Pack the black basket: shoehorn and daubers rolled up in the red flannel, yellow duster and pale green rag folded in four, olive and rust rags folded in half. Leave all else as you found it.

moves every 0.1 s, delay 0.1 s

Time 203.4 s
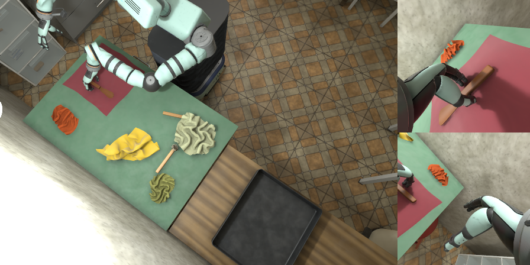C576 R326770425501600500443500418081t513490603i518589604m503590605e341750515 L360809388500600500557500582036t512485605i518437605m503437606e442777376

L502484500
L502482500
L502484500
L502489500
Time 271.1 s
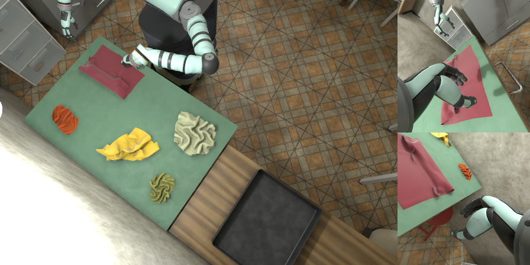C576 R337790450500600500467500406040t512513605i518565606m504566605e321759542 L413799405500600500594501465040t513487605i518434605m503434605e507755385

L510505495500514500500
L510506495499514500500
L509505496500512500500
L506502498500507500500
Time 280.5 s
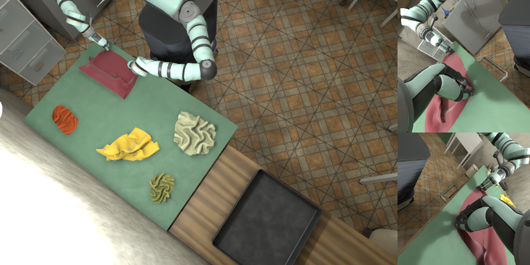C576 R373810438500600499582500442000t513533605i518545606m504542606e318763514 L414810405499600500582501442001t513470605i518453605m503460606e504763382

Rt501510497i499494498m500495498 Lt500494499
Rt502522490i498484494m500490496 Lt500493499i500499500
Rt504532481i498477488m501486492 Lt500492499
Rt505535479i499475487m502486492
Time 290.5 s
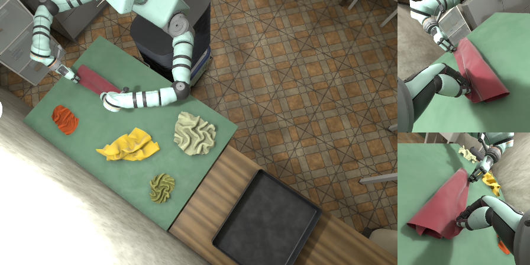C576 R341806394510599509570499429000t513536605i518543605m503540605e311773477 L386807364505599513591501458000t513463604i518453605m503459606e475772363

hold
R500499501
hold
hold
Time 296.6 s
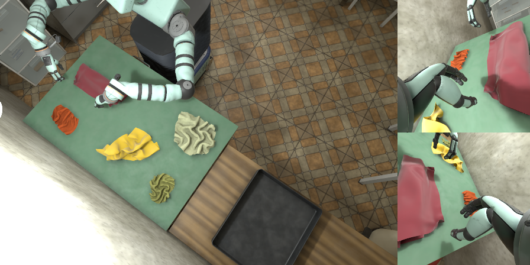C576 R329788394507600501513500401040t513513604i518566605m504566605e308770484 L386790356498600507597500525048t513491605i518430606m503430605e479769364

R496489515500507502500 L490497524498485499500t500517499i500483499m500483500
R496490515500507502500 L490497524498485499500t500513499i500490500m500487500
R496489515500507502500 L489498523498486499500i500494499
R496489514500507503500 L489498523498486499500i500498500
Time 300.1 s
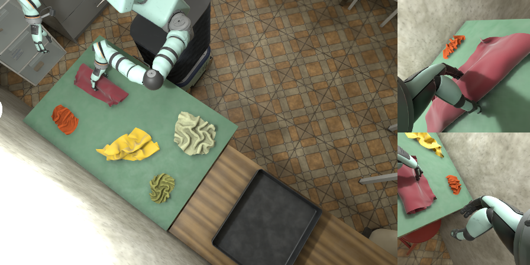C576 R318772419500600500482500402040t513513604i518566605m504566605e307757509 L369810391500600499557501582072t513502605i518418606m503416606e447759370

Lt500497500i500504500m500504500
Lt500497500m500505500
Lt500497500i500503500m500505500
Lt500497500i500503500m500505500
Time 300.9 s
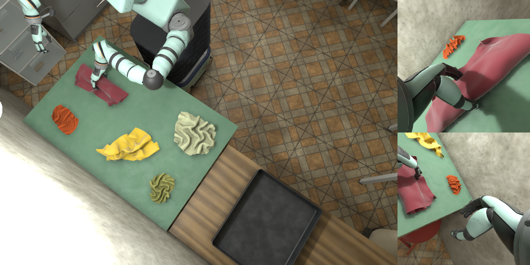C576 R318772419500600500482500402040t513513604i518566605m504566605e307757509 L369810391500600499557501582056t513495605i518426606m504428606e447759370

Lt500497500i500503500m500505500
Lt500497500i500504500m500505500
Lt500497500m500505500
Lt500497500i500504500m500505500
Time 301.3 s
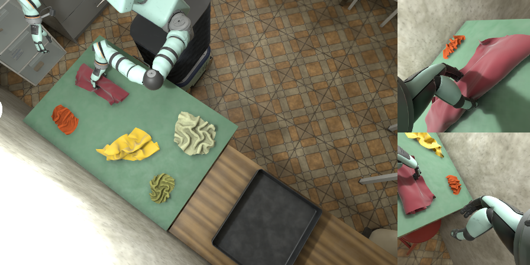C576 R318772419500600500482500402040t513513604i518566605m504566605e307757509 L369810391500600499557501582048t513492605i518430606m504433606e447759370

Lt500497500i500504500m500506500
Li500504500
Li500505500m500506500
Li500505500m500502499
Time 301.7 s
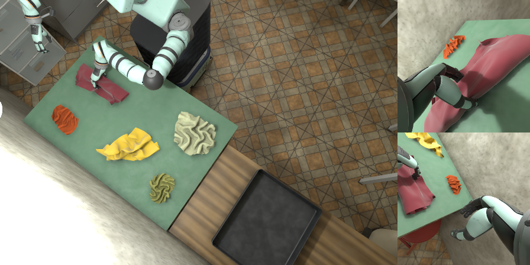C576 R318772419500600500482500402040t513513604i518566605m504566605e307757509 L369810391500600499557501582045t513493605i518434606m503435606e447759370

Li500506500
Lt500501500i500506500
Li500507499
Li500508500
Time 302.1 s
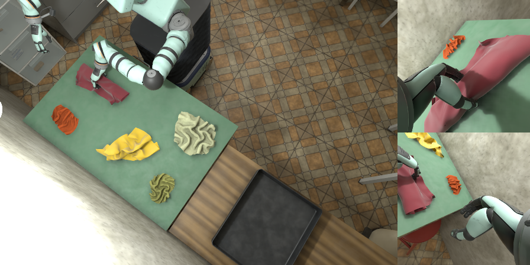C576 R318772419500600500482500402040t513513604i518566605m504566605e307757509 L369810391500600499557501582046t513495605i518437606m503436605e447759370

Lt500501500i500508499
Lt500499500i500503499
Lt500492500i500506498m500503499
Lt501486500i500508498m500504499
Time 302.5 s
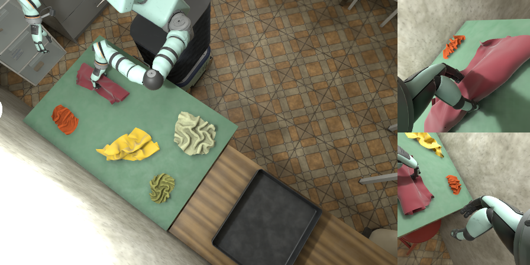C576 R318772419500600500482500402040t513513604i518566605m504566605e307757509 L369810391500600499557501582046t512497605i518440606m503437605e447759370

Lt501483499i499510498m500505499
hold
Lt501484499i499510498
Li500511498m500504500
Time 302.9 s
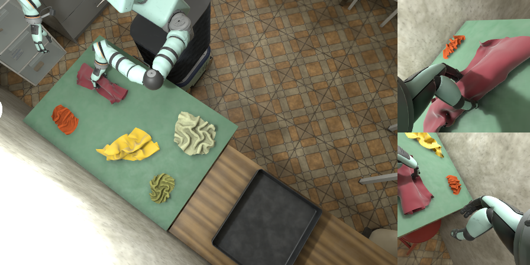C576 R318772419500600500482500402040t513513604i518566605m504566605e307757509 L369810391500600499557501582042t512494605i517440606m503439605e447760370

Lt501484499m500504499
Li500512497
Lm500505499
hold
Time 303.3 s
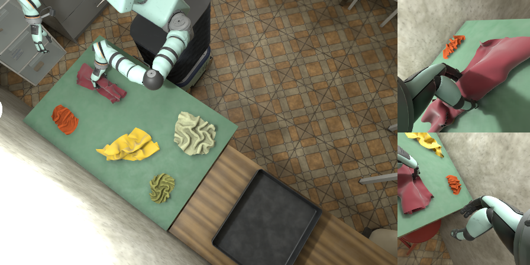C576 R318772419500600500482500402040t513513604i518566605m504566605e307757509 L369810391500600499557501582036t512491605i518444605m503441605e447760370

Lt501485498i499510498m500505499
Lt501487498i500509499m500505500
Lt501490498i500508499m500505500
Lt501496499i500505500
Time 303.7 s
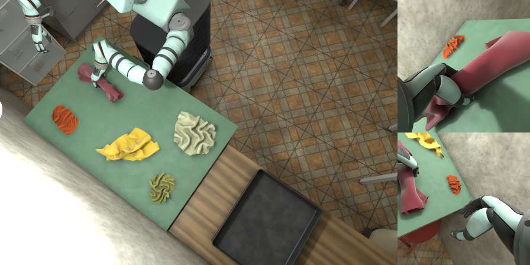C576 R318772419500600500482500402040t513513604i518566605m504566605e307757509 L369810391500600499557501582015t513478603i518454603m503447604e447760370

Lt500499500m500503500
hold
Lt500499500i500502500m500502500
Lt500497500i500502500m500502500
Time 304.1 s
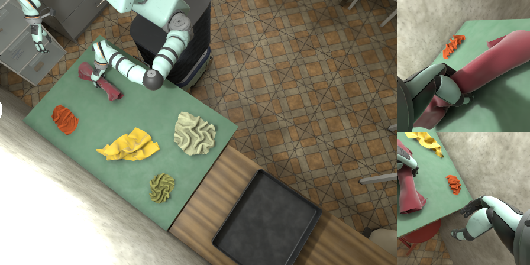C576 R318772419500600500482500402040t513513604i518566605m504566605e307757509 L369810391500600499557501582013t513479604i517455604m503450604e447759370

Li500503500m500502500
Lt500496500m500502501
Li500504499m500503500
Lt501495499i500504499
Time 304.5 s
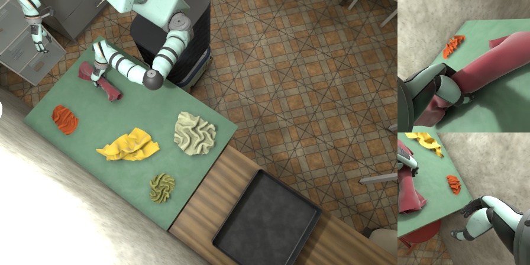C576 R318772419500600500482500402040t513513604i518566605m504566605e307757509 L369810391500600499557501582011t512478604i518456605m503452605e447759370

Li500505499m500503499
Lt501494499m500502500
hold
Li499505499
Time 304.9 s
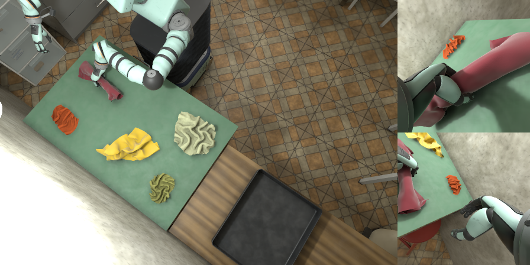C576 R318772419500600500482500402040t513513604i518566605m504566605e307757509 L369810391500600499557501582009t512478604i518457605m503455605e447759370

Lt501493499m500502500
hold
Lt501492499i499506498m500502500
Lt501491498m500502499
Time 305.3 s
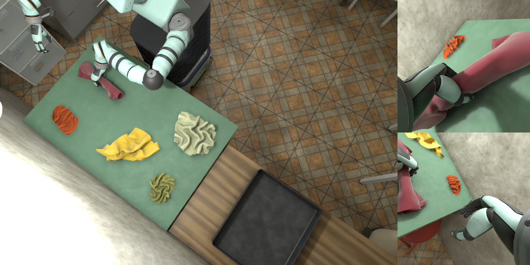C576 R318772419500600500482500402040t513513604i518566605m504566605e307757509 L369810391500600499557501582009t512479605i518458605m503456605e447759370

Li500506498m500503499
hold
hold
Lt501491498
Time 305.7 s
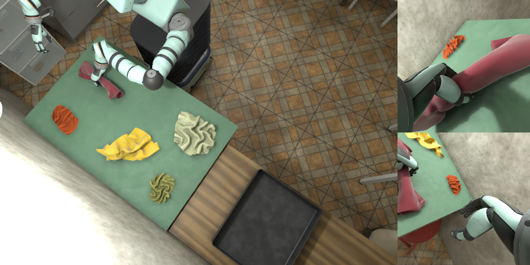C576 R318772419500600500482500402040t513513604i518566605m504566605e307757509 L369810391500600499557501582008t512478605i519459605m503457605e447759370

Lt501490498i499507497
hold
hold
Li498506498
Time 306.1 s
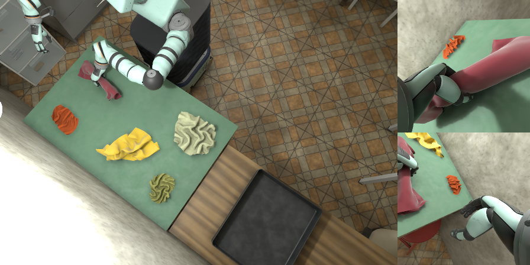C576 R318772419500600500482500402040t513513604i518566605m504566605e307757509 L369810391500600499557501582005t511476604i519460605m503458605e447759370

hold
Lm500501500
hold
hold
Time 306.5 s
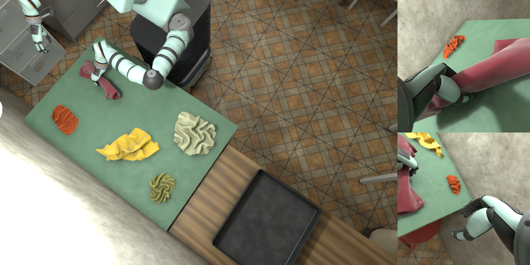C576 R318772419500600500482500402040t513513604i518566605m504566605e307757509 L369810391500600499557501582004t511476604i518459605m503459604e447760370

hold
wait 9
L501493500501500501500
L501489500
L502487501502500502500
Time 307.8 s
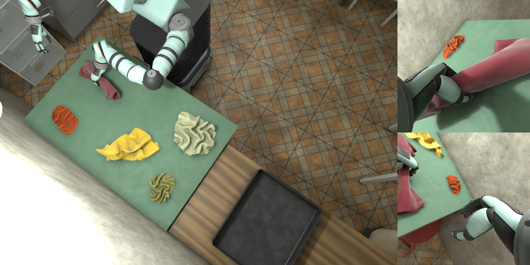C576 R318772419500600500482500402040t513513604i518566605m504566605e307757509 L369808391499600500557501582004t511476604i518459605m503459604e447759370

L502486501502500502500
L502485500502500502500t502491498i499507497
L501485500502500503500t502490498i499508497m500501500
L501485500502500503500t503489497m500502499
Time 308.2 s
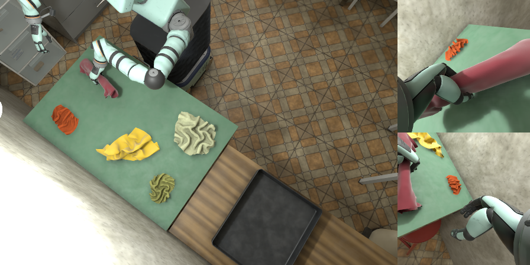C576 R318772419500600500482500402040t513513604i518566605m504566605e307757509 L369803391496600503557500582004t511475604i518459605m503459604e450756370

L502486500501500502500t503488497i498509496
L502486500501500502500t503485496i498511495m500503499
L501486501502500502500
L501491501501500502500i500512495
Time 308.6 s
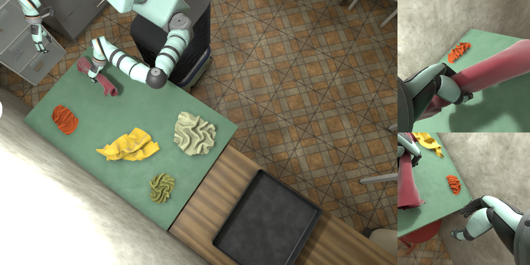C576 R318772419500600500482500402040t513513604i518566605m504566605e307757509 L369797391492600505557500582002t511475604i517459605m503461604e452754370

hold
hold
hold
hold
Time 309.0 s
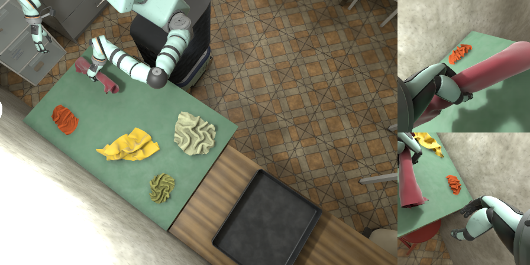C576 R318772419500600500482500402040t513513604i518566605m504566605e307757509 L369796391491599506557500582002t511475604i515459605m503462603e452754370

hold
hold
hold
hold
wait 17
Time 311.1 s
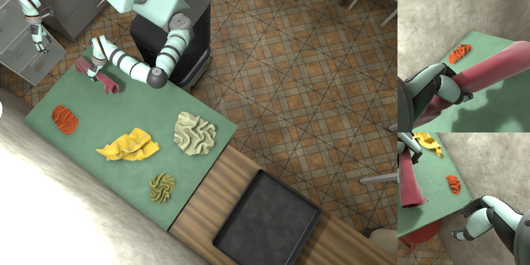C576 R318772419500600500482500402040t513513604i518566605m504566605e307757509 L369796391491599506557500582002t511475604i515459605m503462603e452754370

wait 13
L503492497
L504486494501500501500
L504480491501500502500
L505476487501500502500
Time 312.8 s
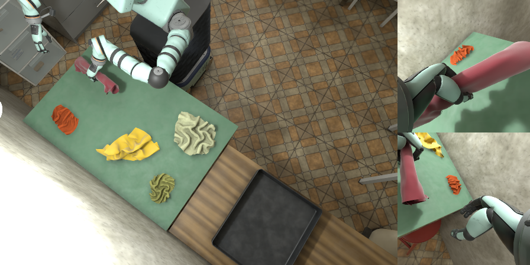C576 R318772419500600500482500402040t513513604i518566605m504566605e307757509 L370791388490599507557500582002t511475604i515459605m503462603e454752369

L507474483502500502500
L508474479502500502500
L510478474
L511484471500500501500
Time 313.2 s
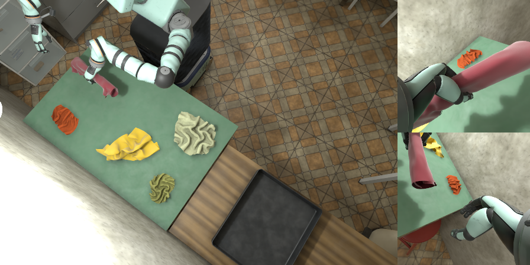C576 R318772419500600500482500402040t513513604i518566605m504566605e307757509 L373781379488599509558500582002t511475604i515459605m503462603e462750368

L511489469
L512492468
L513494468
L513495468
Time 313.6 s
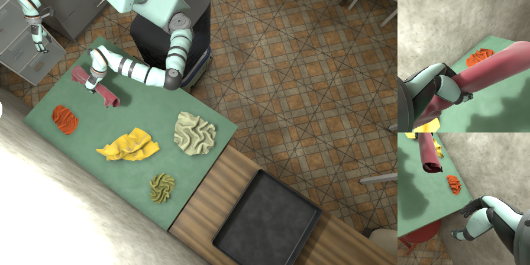C576 R318772419500600500482500402040t513513604i518566605m504566605e307757509 L378778365487599509558500582002t511475604i515459605m503462603e469752366

L512495468
L512495468
L512495468
L512495468
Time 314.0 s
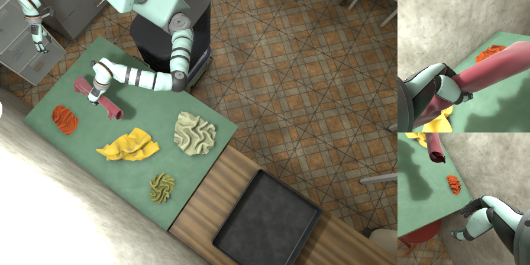C576 R318772419500600500482500402040t513513604i518566605m504566605e307757509 L383777350487599509558500582002t511475604i515459605m503462603e474755365

L512496468
L512495468
L512495469
L512495469
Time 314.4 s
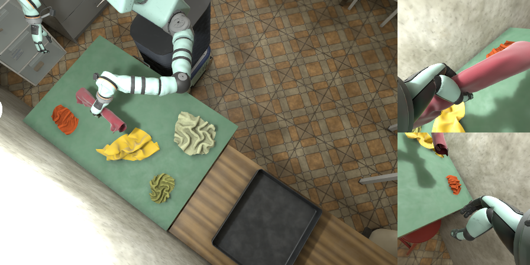C576 R318772419500600500482500402040t513513604i518566605m504566605e307757509 L388775335487599509558500582002t511475604i515459605m503462603e476757365

L512495470
L511495471
L510496474
L508496479
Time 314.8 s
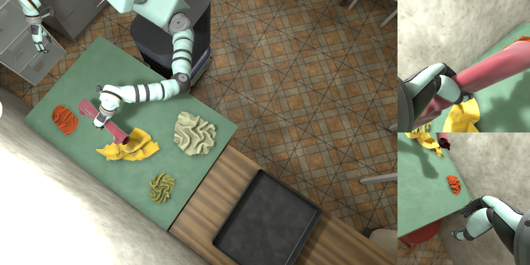C576 R318772419500600500482500402040t513513604i518566605m504566605e307757509 L392774322487599509558500582002t511475604i515459605m503462603e476758365

L507496483
L506497487
L504497493
hold
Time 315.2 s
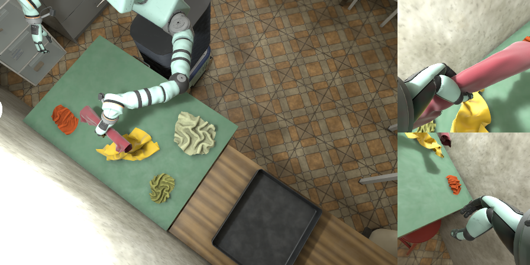C576 R319772419500600500482500402040t513513604i518566605m504566605e307757509 L394774316487599509558500582002t511475604i515459605m503462603e474758365

hold
hold
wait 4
B500504500
B500509500
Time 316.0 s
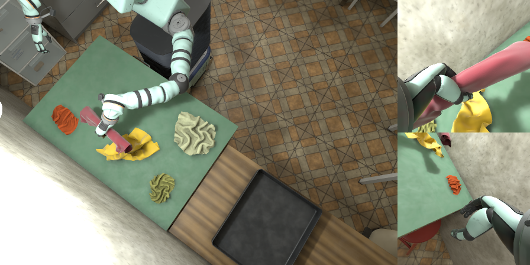C576 R319772419500600500482500402040t513513604i518566605m504566605e307757508 L394773316487599509558500582002t511475604i515459605m503462603e475758364

B500515500
B500521500
B501527500
L502499500 B501532500
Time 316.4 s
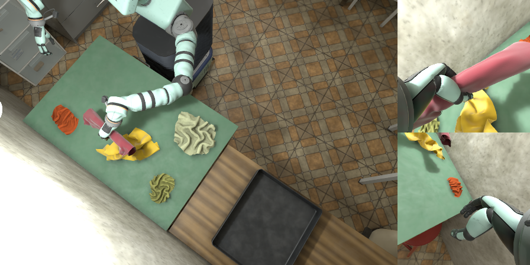C576 R325772415500600500482500402040t513513604i518566605m504566605e315757503 L401773312487599509558500582002t511475604i515459605m503462603e482758359

B500537500
B500541500
B501546500
B501551500
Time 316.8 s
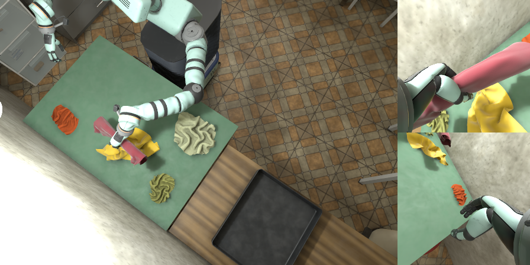C576 R338772405500600500482500402040t513513604i518566605m504566605e329757493 L414773302487599509558500582002t511475604i515459605m503462603e497758349

B500555500
B500559500
B501562500
B501564501
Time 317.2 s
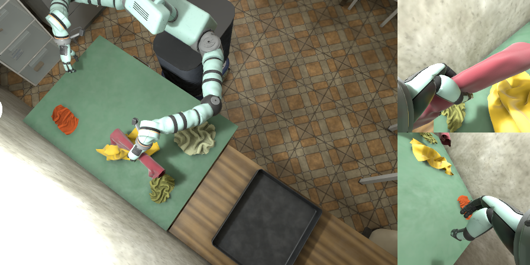C576 R359772390500600500482500402040t513513604i518566605m504566605e350757478 L434773287487599509558500582002t511475604i515459605m503462603e517758334

B501567501
B501569500
B501571500
R502498501 B500572500
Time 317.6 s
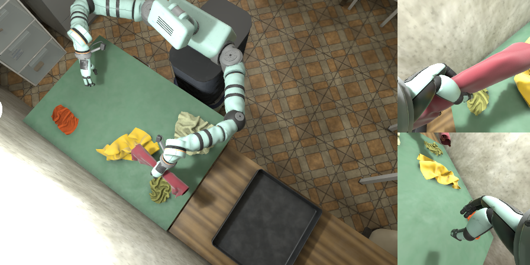C576 R383772372500600500482500402040t513513604i518566605m504566605e375757460 L459774269487599509558500582002t511475604i515459605m503462603e542758316

B500573500
B501573500
B501572500
B501571500
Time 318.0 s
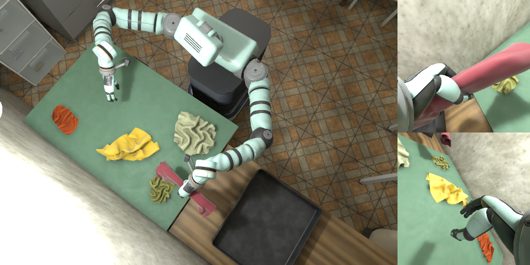C576 R410772354500600500482500402040t513513604i518566605m504566605e401757441 L485773250487599509558500582002t511475604i515459605m503462603e568758297

B501570500
B501569500
B500567501
B500564501
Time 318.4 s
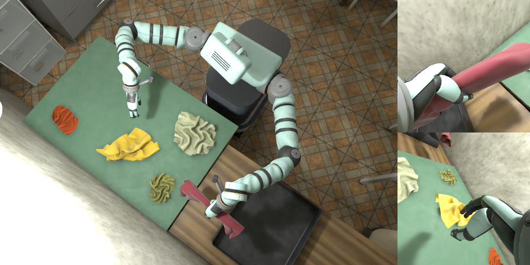C576 R435772336500600500482500402040t513513604i518566605m504566605e426757423 L510774232487599509558500582002t511475604i515459605m503462603e593758279

B501562500
B501558500
B501554500
B501550500
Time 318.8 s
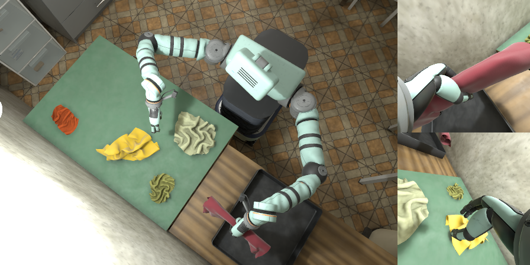C576 R457772320500600500483500402040t513513604i518566605m504566605e447757408 L533774216487599509557500582002t511475604i515459605m503462603e615758264

B500546500
B500541500
B500536500
B501531500
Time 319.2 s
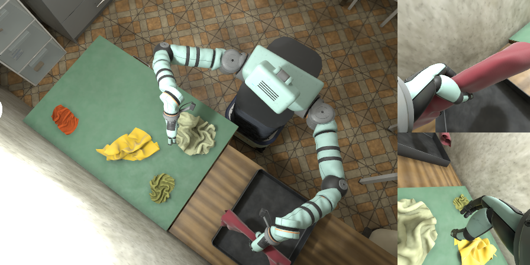C576 R473772308500600500483500402040t513513604i518566605m504566605e462757397 L549774205487599509557500582002t511475604i515459605m503462603e630758253

B501526500
B500520500
B500514500
B500508500
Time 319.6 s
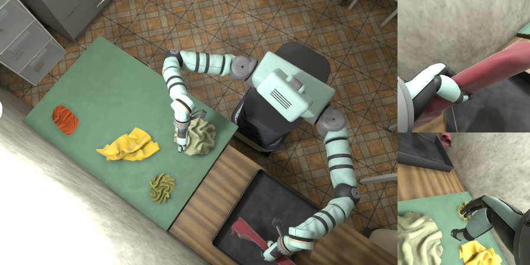C576 R481772302500600500483500402040t513513604i518566605m504566605e470757392 L557774198487599509557500582002t511475604i515459605m503462603e637758248

hold
hold
hold
hold
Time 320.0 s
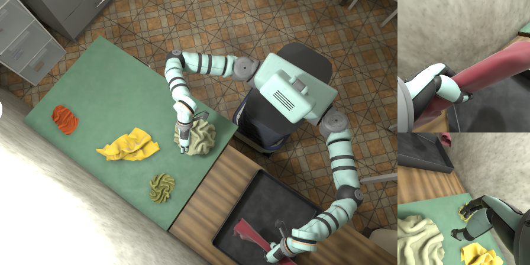C576 R482772302500600500483500402040t513513604i518566605m504566605e470757391 L558774198487599509557500582002t511475604i515459605m503462603e638758247

hold
hold
hold
hold
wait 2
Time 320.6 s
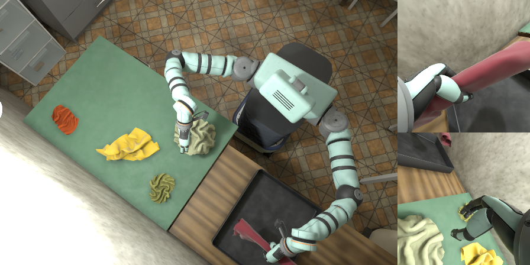C576 R482772302500600500483500402040t513513604i518566605m504566605e470757391 L558774198487599509557500582002t511475604i515459605m503462603e638758247

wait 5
L500506502
L498514502
L497520502
L497523502
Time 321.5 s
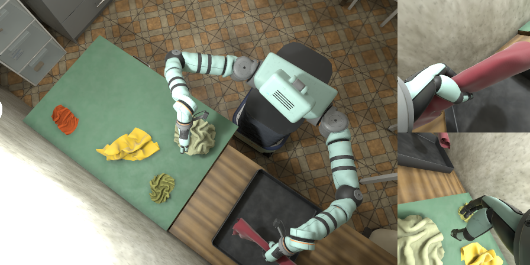C576 R482772302500600500483500402040t513513604i518566605m504566605e470757391 L557778198487599509557500582002t511475604i515459605m503462603e639761247

L497525502
L497526502
L497525501
L498522500
